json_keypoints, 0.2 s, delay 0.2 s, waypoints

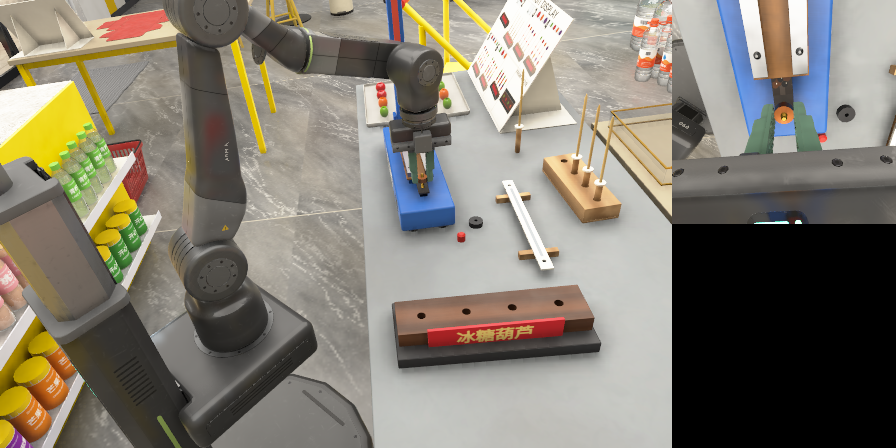R 477 -173 100, 0 0 -100, 72 -70 0, 19. Base. Camera -206 -726 664, 50 63 -60, 70 -70 -15
{"arm": {"points": [477.2, -173.4, 219.6, 463.4, -159.8, 99.6, 491.2, -186.7, 99.6]}, "base": [0.0, 0.0, 0.000]}

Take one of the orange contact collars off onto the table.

{"arm": {"points": [474.4, -176.3, 262.5, 466.7, -169.7, 142.5, 481.5, -183.5, 142.5]}, "base": [0.2, 0.4, 0.000]}
